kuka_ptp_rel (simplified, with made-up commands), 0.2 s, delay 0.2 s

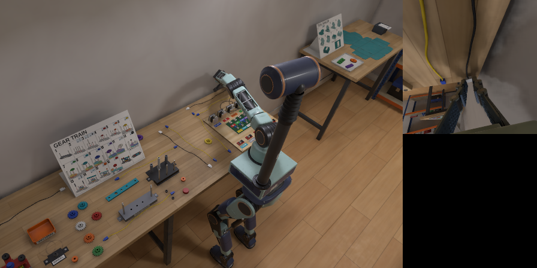R joints 17 83 -24 39 -22 33 -106, 712 -471 35, 24 -66 -71, 95 31 2, 16. Torso joints 393. Base. Camera -468 1003 1384, 48 -52 -71, -66 -75 9

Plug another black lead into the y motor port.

PTP_REL {A1 -4.74, A2 -4.90, A3 -3.61, A4 8.55, A5 2.77, A6 -2.46, A7 0.15}
GRIP(0.0)
